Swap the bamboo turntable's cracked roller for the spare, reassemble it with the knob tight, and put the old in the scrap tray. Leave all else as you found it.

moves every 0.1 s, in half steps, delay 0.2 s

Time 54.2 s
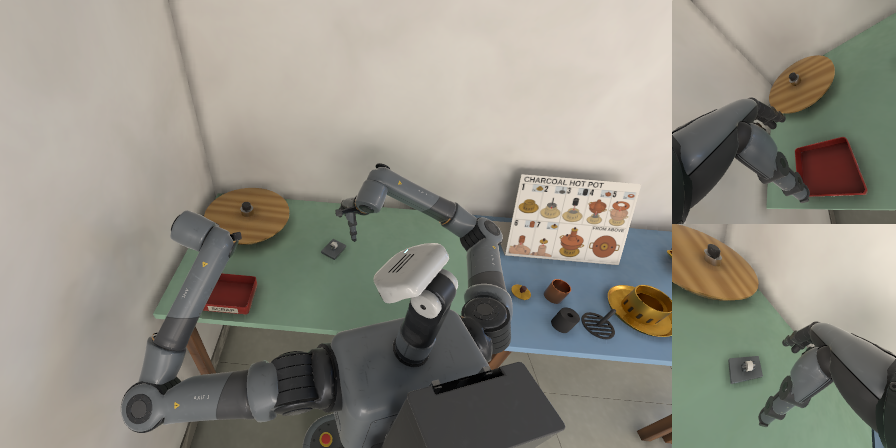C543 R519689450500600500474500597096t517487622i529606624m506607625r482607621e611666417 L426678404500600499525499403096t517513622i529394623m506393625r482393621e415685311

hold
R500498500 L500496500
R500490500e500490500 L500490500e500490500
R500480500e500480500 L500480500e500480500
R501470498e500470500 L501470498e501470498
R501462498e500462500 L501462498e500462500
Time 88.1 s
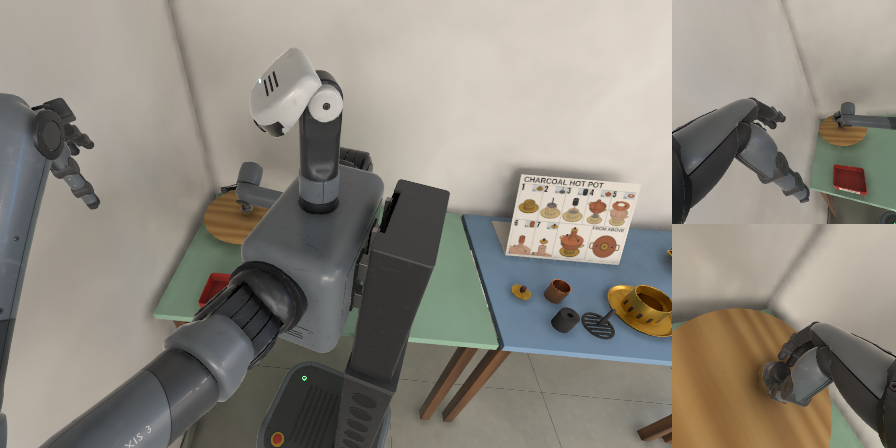C543 R425705492499600499471501596040t517518624i526575625m506574625r487540566e521673446 L410574351513595530550520416096t517513622i529394623m506393625r482393621e432591248

R499500497501574496500
R499500497501532496500
R503500499
hold
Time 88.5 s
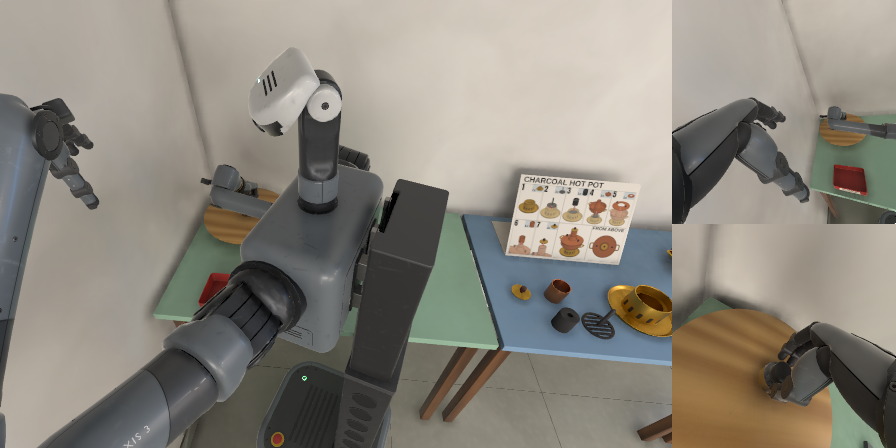C543 R424705492500600500533500594039t517519624i526575625m506574625r487540566e501676438 L409574351513595530550520416096t517513622i529394623m506393625r482393621e432591248

hold
hold
Rt500505500i500496500m500495500
Ri499490500
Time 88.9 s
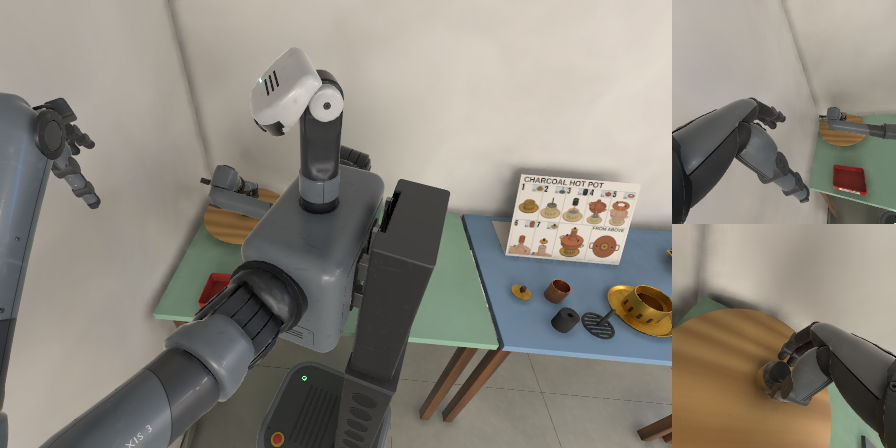C543 R425705492500600501535499594039t517519624i526575625m506574625r487540566e499676438 L410574351513595530550520416096t517513622i529394623m506393625r482393621e432592248

Rt500505500i500495500m500495500
Rt500505500i500495500m500495500
Rt500505499i500498499m500498499
Rt500512497i500494499m500495498r500500498
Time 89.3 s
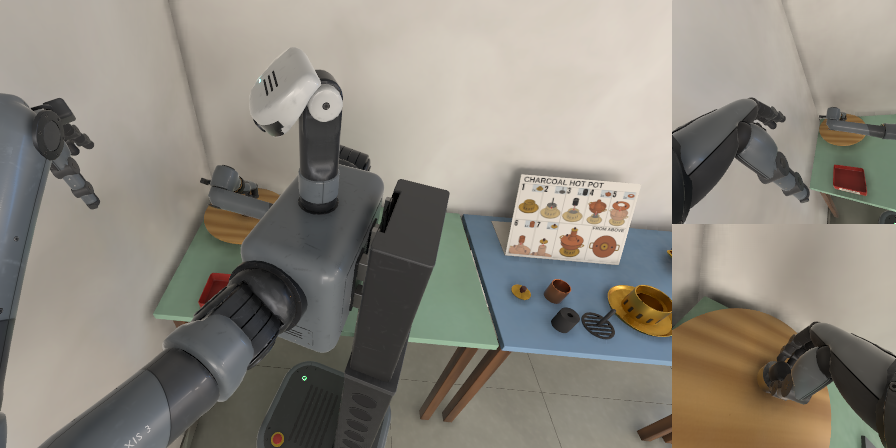C543 R425705492500600501534499594030t517523624i526569625m506569625r487540566e499676438 L410574351513595530550520416096t517513622i529394623m506393625r482393621e432592248

Rt501515496i499493498m500494497r500500497
Rt501513496m500495498
R500498500499482502500t501514497i499492498m500494498r500500497
R499498502497440501500r500500497
R499498502498404499500e600488536
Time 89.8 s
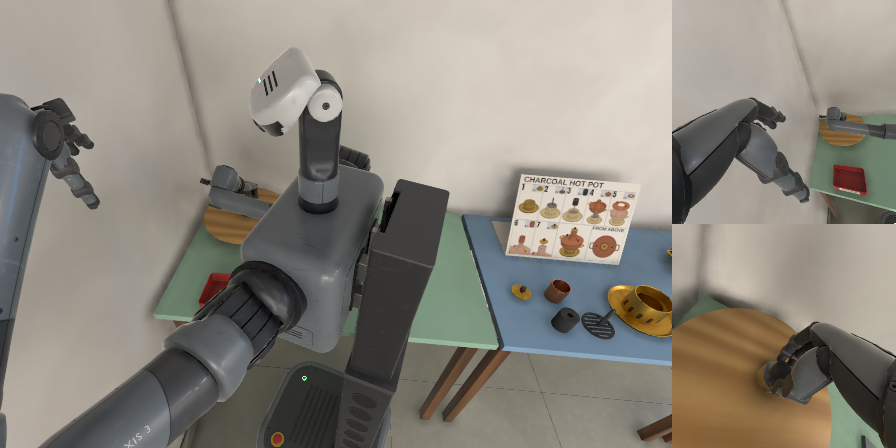C543 R425705492500600500533499594027t517525623i525568625m506568624r487540564e499676438 L410574351513595530550520416096t517513622i529394623m506393625r482393621e432592248

R500498500500390500500t502515496r500500497
R500500500500386500500t502518496i499491498m500493498
R500500500498386499500t503519495i499490498m500492498r500501497
R500498500497388501500t502520495e578436564
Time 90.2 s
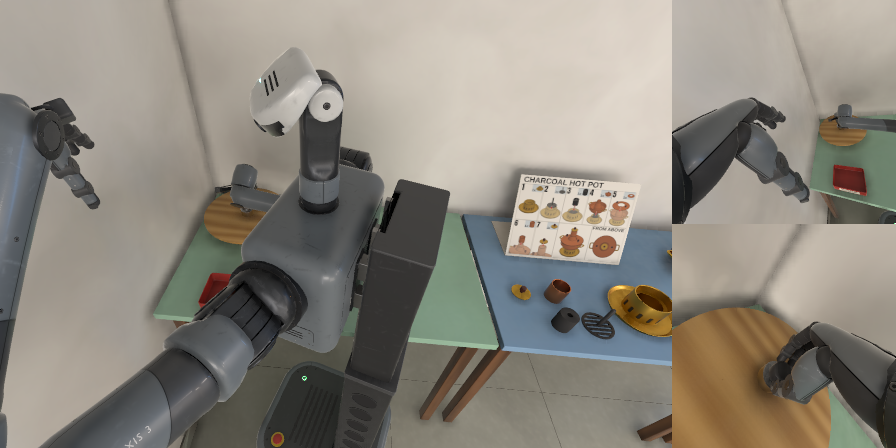C543 R425705492501600500465500594026t517525623i525568624m506567624r487540560e517674444 L410574351513594530550520416096t517513622i529394623m506393625r482393621e432592248

R500498500497388501500i499489497r500501498
R500500500497388501500m500492497r500501499
R500500500497392501500
R500500500498394499500e478428565
